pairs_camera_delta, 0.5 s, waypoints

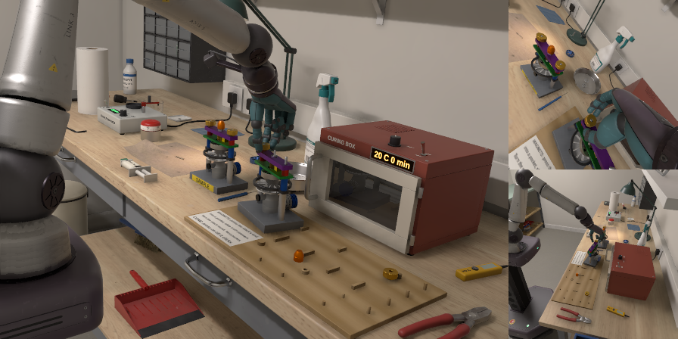R 21 -53 1127, -7 95 30, 48 -23 85, 30, tips 15 24 124, 24 69 125, 7 70 125, -10 40 66, -21 39 59. Base. Camera 456, 7 -95 -31

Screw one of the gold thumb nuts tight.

position x=+1 y=-2 z=+1 rotation rx=+4.4 ry=-53.6 rz=-17.3 grip=+1 thumb thumb_x=+0 thumb_y=+0 thumb_z=+0 index index_x=+0 index_y=+0 index_z=+0 ring ring_x=+0 ring_y=+0 ring_z=-1 little little_x=-1 little_y=+0 little_z=+0
